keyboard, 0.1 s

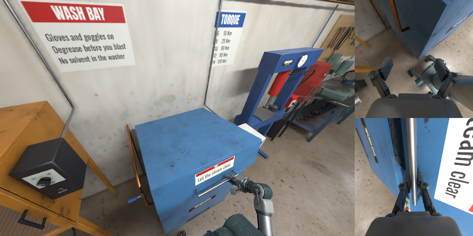R 339 800 372, -37 70 61, -30 -71 64, 12. L -237 1029 100, 18 70 69, 97 0 -26, 96. Base. Head -25 38. Camera 1870, 0 61 79, 100 0 0

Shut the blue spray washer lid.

R> a1 f22 w2 x12
